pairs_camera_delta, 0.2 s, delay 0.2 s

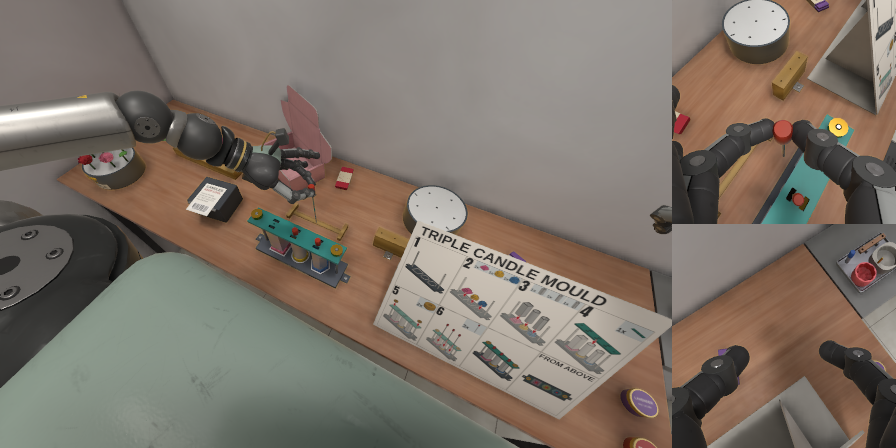R 594 31 458, 52 23 82, 52 67 -52, 52, tips 0 -36 145, 23 103 129, 0 34 146, -23 103 129. L -60 -82 606, 77 30 57, 5 86 -51, 10, tips 0 14 144, 23 -81 144, 0 -14 146, -23 -86 142. Base. Head 29 56. Camera 1532, 0 -55 -83

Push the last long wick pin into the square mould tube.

R: grip=+1 thumb thumb_x=+0 thumb_y=+0 thumb_z=+0 index index_x=+0 index_y=-1 index_z=+0 middle middle_x=+0 middle_y=+0 middle_z=+0 ring ring_x=+0 ring_y=-1 ring_z=+0 | L: position x=-89 y=-4 z=+2 rotation rx=-0.2 ry=-4.2 rz=-6.2 grip=-10 thumb thumb_x=+0 thumb_y=-12 thumb_z=-5 index index_x=+0 index_y=+0 index_z=+0 middle middle_x=+0 middle_y=+17 middle_z=-8 ring ring_x=+0 ring_y=+0 ring_z=+0 | base forward=+0 left=+0 turn_left=+0.0 | head pan=-0.1 tilt=+0.0
